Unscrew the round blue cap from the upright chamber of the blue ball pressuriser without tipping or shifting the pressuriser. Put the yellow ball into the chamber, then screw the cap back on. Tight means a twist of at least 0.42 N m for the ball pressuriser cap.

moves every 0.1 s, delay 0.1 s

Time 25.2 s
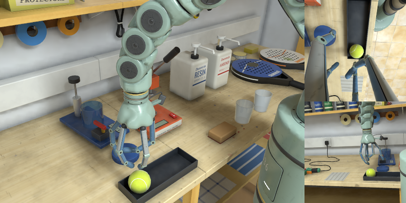C530 R491633399500600500482500402080t500399690i467511644m511515691r489515692l438480692e524515388

Rt500516502m511515502r490514502
Rt500515501m511515502r490514502
Rt500514500m509513500r491513500
Rt500513499m509513499r491512499
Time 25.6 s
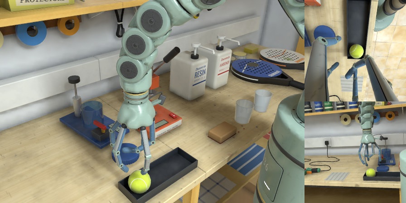C530 R491633399500600500482500402095t500423693i467511644m525534694r476533694l438480692e524515388

Rt500510499m509512499r491512499
Rt500506499m509512498r491512498
Rr493510498
hold
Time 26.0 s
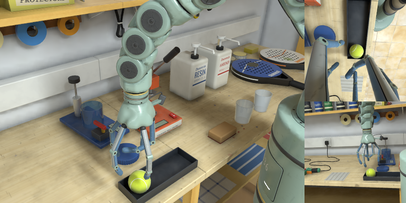C530 R491633399500600500482500402112t500435692i467511644m536550692r464549692l438480692e524515388

hold
R502509499
R504519498
R504529498
